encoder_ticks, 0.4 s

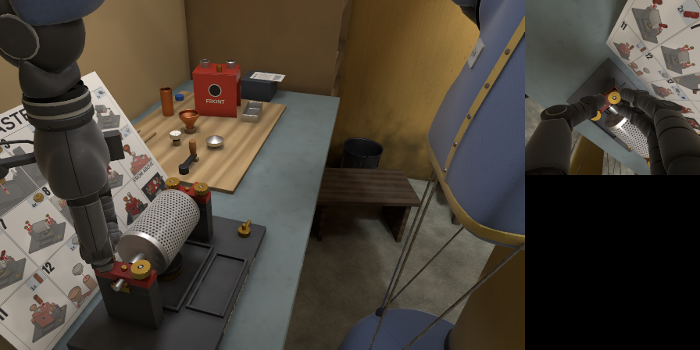R joints 122 -19 -118 79 -57 36 -115, 675 374 958, 1 0 -100, 59 -80 1, 21, tips 0 -22 177, 15 21 178, -15 21 178. Torso joints 605. Camera 420 673 1293, 13 -83 -55, -98 -18 3
3433,1830,709,2950,1402,2453,743,21,0,-22,177,15,21,178,-15,21,178,605

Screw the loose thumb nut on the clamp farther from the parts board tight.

3425,1831,706,2954,1405,2444,468,21,0,-23,177,15,22,178,-15,21,178,606
